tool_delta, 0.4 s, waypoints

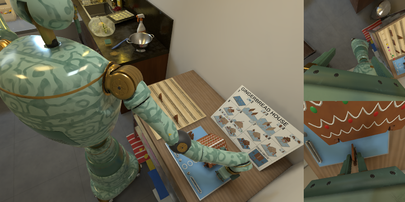R 403 879 228, 0 100 0, 88 0 47, 18. L -431 422 842, 0 100 0, 96 0 -29, 110. Base. Camera 942, 3 77 64, 100 -3 0

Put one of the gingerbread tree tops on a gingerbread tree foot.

R500500476500500500500 L500500500 B500500500
